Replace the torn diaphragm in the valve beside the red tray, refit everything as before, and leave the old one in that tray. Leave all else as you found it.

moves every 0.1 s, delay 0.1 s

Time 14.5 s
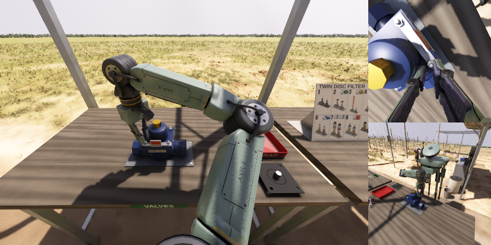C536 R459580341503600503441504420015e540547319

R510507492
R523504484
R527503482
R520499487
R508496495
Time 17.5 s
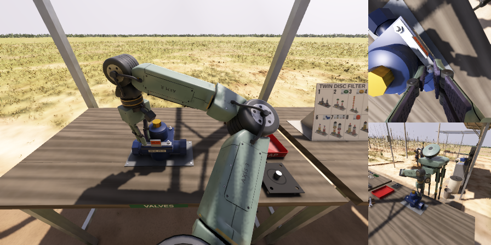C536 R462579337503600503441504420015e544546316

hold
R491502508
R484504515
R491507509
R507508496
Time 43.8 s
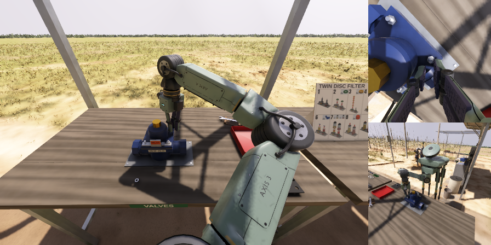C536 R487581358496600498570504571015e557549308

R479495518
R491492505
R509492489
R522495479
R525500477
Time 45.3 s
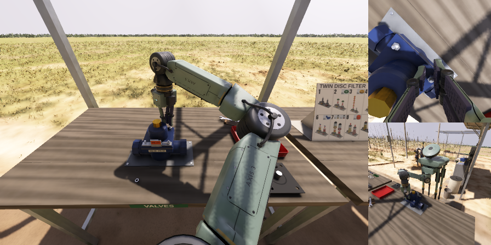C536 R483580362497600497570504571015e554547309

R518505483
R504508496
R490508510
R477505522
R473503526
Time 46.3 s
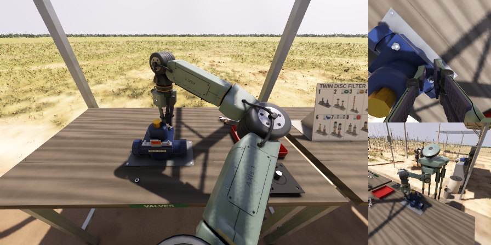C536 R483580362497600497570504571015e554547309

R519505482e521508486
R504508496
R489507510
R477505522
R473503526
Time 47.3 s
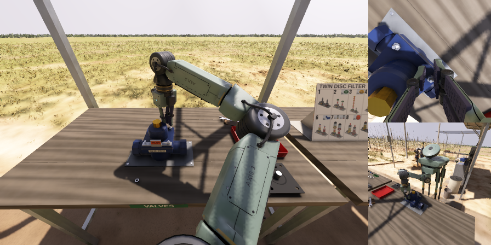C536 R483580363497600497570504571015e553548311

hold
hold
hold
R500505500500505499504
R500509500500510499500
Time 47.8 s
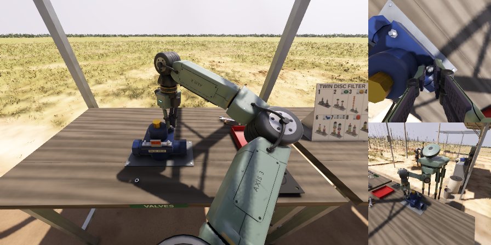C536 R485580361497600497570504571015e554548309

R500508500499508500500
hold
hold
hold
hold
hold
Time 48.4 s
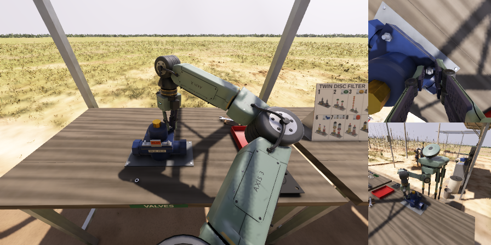C536 R485582361497600497576505564019e555548309

R500500500500500500489
hold
hold
hold
hold
hold
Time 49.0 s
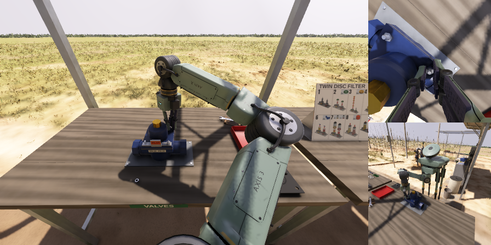C536 R485582361497600497576505564012e555548309

R500499500501488500500
R500499500502466501500
R500499499502448501500e500504502
R500498500502441501500e499502502
R500498500501442502500e499497499
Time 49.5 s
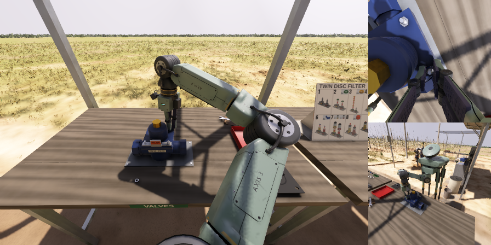C536 R485582360497600497535504594012e555550310

R500499500501441502500e500502501
R501500500502440502500e500498499
R500500500502441502500e500502501
R501500500501454501500e500500500
R500500500501475501500
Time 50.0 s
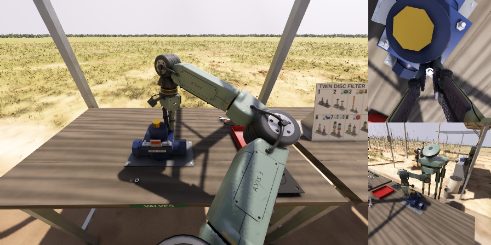C536 R485581360497600497438501578012e555550310

R500500500
hold
hold
R501490499500502499500
R505481496501503499500
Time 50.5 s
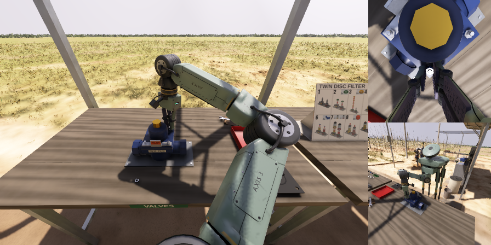C536 R485581360497600497429500570012e555550310

R517481487501507498500
R530491476501512498500
R542503464500518499500
R546511455500521499500
R538520450500521499500
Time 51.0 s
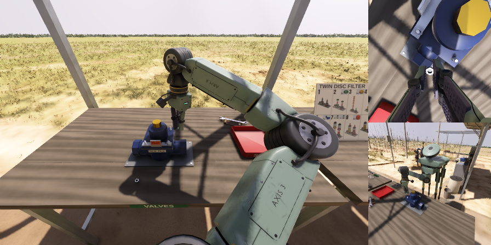C536 R501578347499600500447500585012e568548294

R522525450500520499500e531505453
R498531452500520499500
R477533455499520500500
R459535460499521500500
R450536465499522500500e486495523
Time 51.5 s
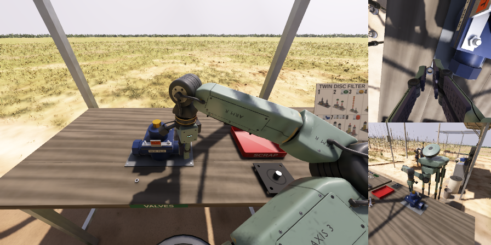C536 R498593323501600501481499598012e576547281

R450536472499521501500e481501534
R457535479499518502500e482512538
R472532487500513501500e487514530
R486526494500507501500
R496516498
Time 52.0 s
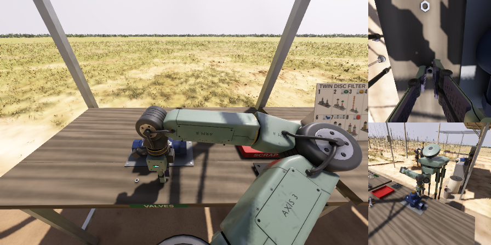C536 R480609314501600500508500600012e568550296

hold
hold
hold
R500500501500500500510
R500500501500500500507
hold
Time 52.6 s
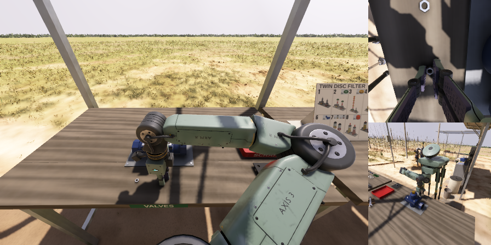C536 R480611314500600500508500600015e569551296

hold
R500499500500501500500
R500491500500506500500
R500481500501514501500e501491493
R502471501501531502500e502492491
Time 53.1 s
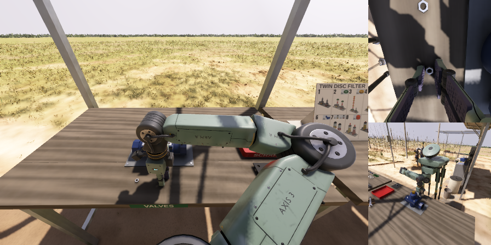C536 R480608314500600500514500599019e569549294

R505466503501545502500e503494491
R509464506500554502500e504488485
R512464508500557502500e504489485
R515465512499559502500e504485481
R517466516499560502500e503487483
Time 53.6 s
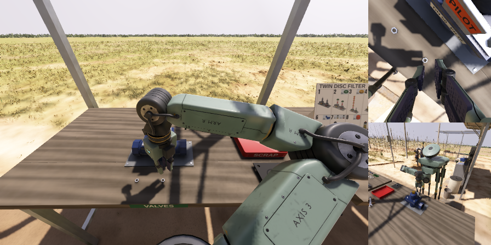C536 R484591316497600503583501556019e571544287

R516468521499562502500e500489489
R512471526499561502500e495488496
R503477531498560502500e489488508
R494483533498559502500e484493520
R488494530498553501500e484500526
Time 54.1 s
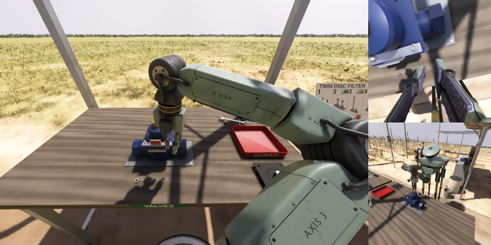C536 R490577327497600503593504463019e569539285

R488502524499544501500e486501521
R492504514500527501500e492502512
R497502505501511500500
hold
hold
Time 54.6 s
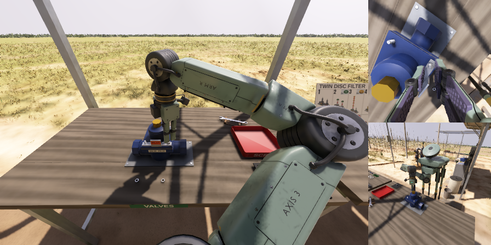C536 R485576337497600503553504415019e563538293

R500506500500501500500
R500512500500503500500
R500515500
R500514500
R500509500
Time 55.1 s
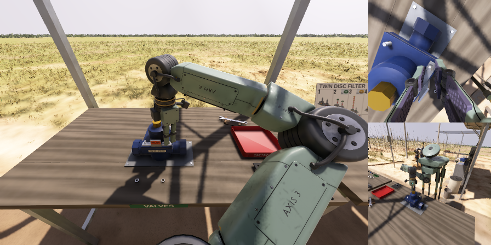C536 R485581337498600503551504414019e564540293

hold
hold
R500500500500500501481
hold
hold
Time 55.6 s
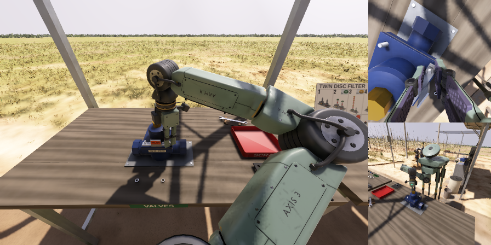C536 R485582337497600503551505414017e565540293

hold
hold
hold
R499500500500497499500
R500500500500480499500
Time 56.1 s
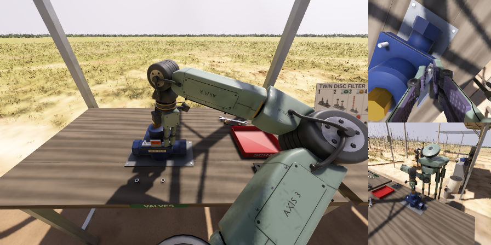C536 R485582337497600503552505414012e565540293

R500500500501461499500
R500500500501451499500e501527518
R500500500502452498500
R500500500501469499500
hold
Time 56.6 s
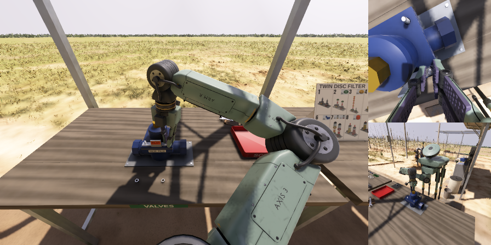C536 R485582337497600503595504468011e565551300

R500500500500498500500
hold
R500500500500500500510
R500500500500500500503
R500499500
R500496500
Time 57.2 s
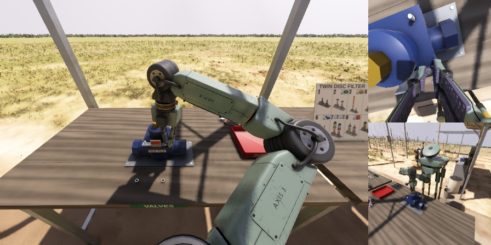C536 R485582337497600503595504470015e565551301

R500493500500503500500
R500494500500517500500
R500498500499532501500
R501500500499541501500e501481486
R499500499499541502500
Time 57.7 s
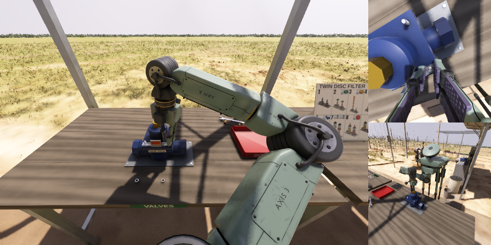C536 R485580337497600503582504443015e565544297

R492500495499527501500
R487502492
R494506498
R507508507
R520505516
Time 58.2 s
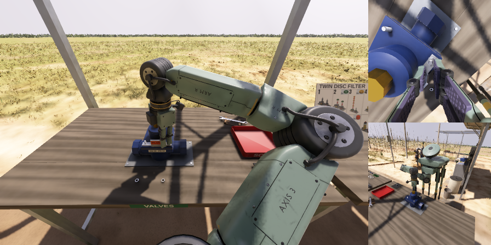C536 R483581336497600503561504421014e564541295

R525504520
R519500516
R508497507
R491495494
R479495484501500500500e492493505
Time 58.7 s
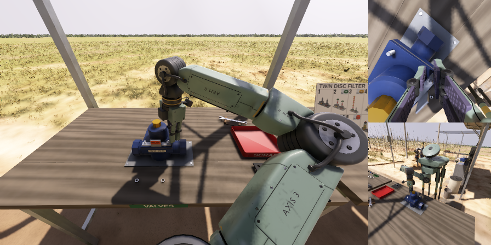C536 R490580341497600502561504421015e565542294

R476500482
R482505486
R497508497
R510507508
R522505517
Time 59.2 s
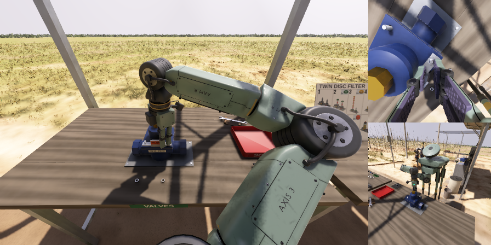C536 R482581336497600503561505421014e564541296

R527504521
R521500517
R508497507
R491495494
R479495484
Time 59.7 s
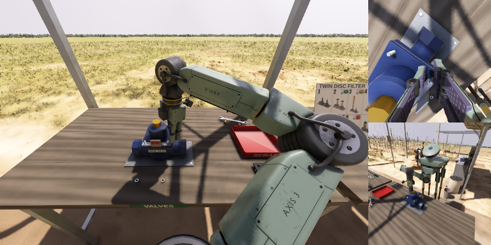C536 R490580341496600503561504421015e565542294

R476500482
R482505486
R497508497
R510508508e506510500
R522505517e510513498
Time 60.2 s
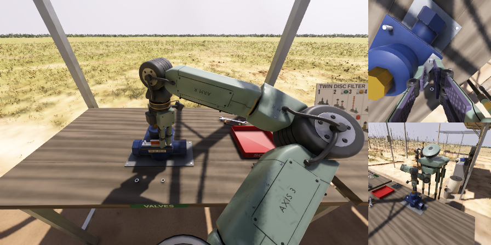C536 R482581336497600503561505421014e564541295

R527504521
R520500516
R508497507
R491495494
R479495484
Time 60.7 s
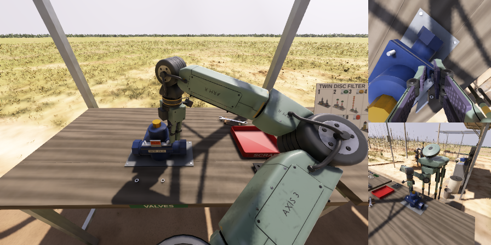C536 R489580341496600503561504421015e565542294

R477500482
R482505486
R496508497
R510508508
R522505517
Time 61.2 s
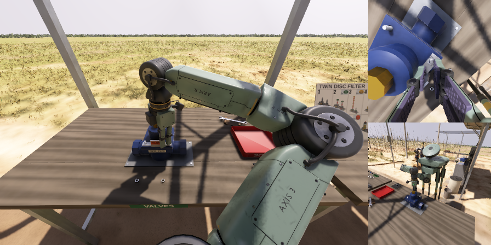C536 R482581336497600503561505421014e564541295

R526504521
R519500516
R507497506
R491495494
R479495484e492493505
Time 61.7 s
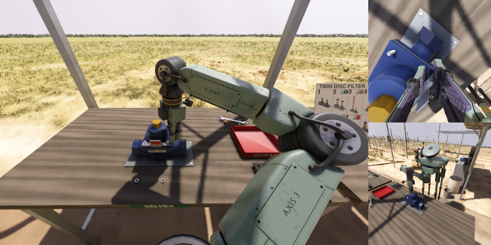C536 R489580341496600502561504421015e565542294

R477500482
R483505486
R496508497
R509508508
R522506517
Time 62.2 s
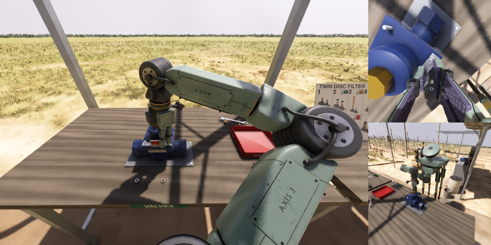C536 R482581335497600503561504421015e563540296

R526504521
R521500517
R508497507
R493496493
R484497485
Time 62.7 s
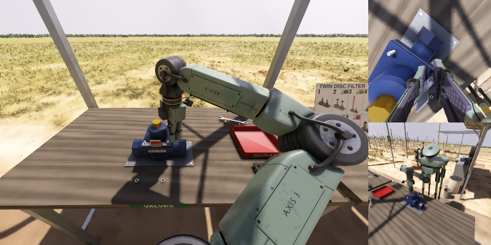C536 R489580341496600503561504421015e565542294

R486499487
hold
hold
R501500500
hold
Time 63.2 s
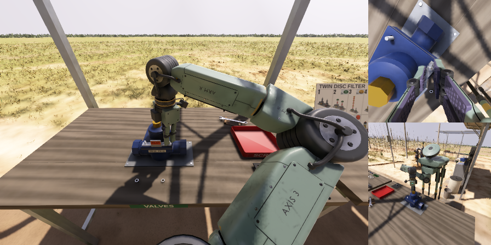C536 R485580337497600503561504421015e564540294

hold
R492501496
R486503493
R493506498
R508508507e504509501
R521505515e509512498
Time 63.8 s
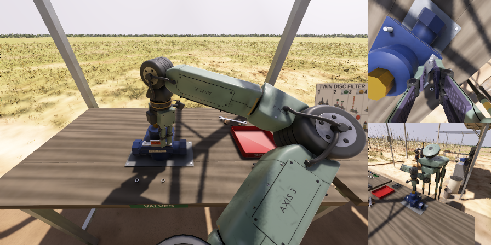C536 R482581336497600503561504421014e564540295

R525504520e510511496
R518500515e506505496
R507497506e501500498
R491495494e495494501
R479495484e491491504
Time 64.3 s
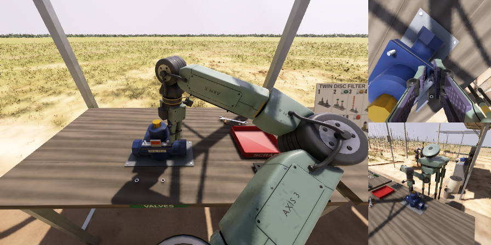C536 R489580341496600502561504421015e565542294

R477500482
R483505487
R497508497
R510508507
R522505517
